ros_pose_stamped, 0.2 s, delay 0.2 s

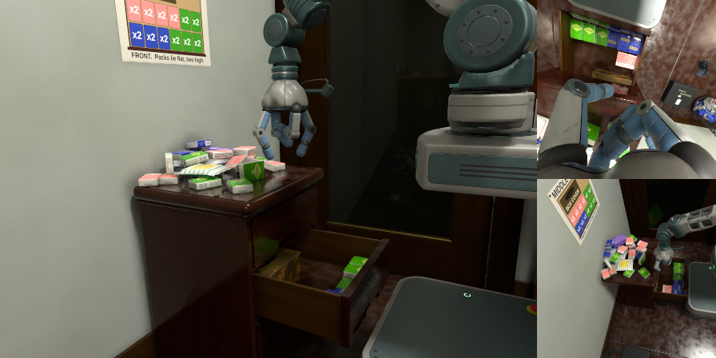R 461 106 660, 0 4 -100, 51 86 4, 62, tips 0 -41 157, -23 0 97, 0 40 158, 15 0 129. Base. Camera 45 853 793, 52 -83 -23, -85 -52 -4
pose: {position: {x: 0.4610, y: 0.1063, z: 0.6605}, orientation: {x: -0.265, y: -0.964, z: -0.020, w: 0.005}}
gripper: {position: 0.0623}
thumb: {thumb_x: 0.0000, thumb_y: -0.0408, thumb_z: 0.1572}
index: {index_x: -0.0228, index_y: 0.0000, index_z: 0.0968}
middle: {middle_x: 0.0000, middle_y: 0.0405, middle_z: 0.1577}
ring: {ring_x: 0.0149, ring_y: 0.0000, ring_z: 0.1294}
base: {forward: 0.0000, left: 0.0000, turn_left: 0.000}

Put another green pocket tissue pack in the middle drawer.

pose: {position: {x: 0.5566, y: 0.1226, z: 0.6721}, orientation: {x: -0.331, y: -0.943, z: 0.000, w: 0.009}}
thumb: {thumb_x: 0.0000, thumb_y: -0.0407, thumb_z: 0.1572}
index: {index_x: -0.0236, index_y: 0.0000, index_z: 0.0981}
middle: {middle_x: 0.0000, middle_y: 0.0408, middle_z: 0.1577}
ring: {ring_x: 0.0174, ring_y: 0.0000, ring_z: 0.1268}
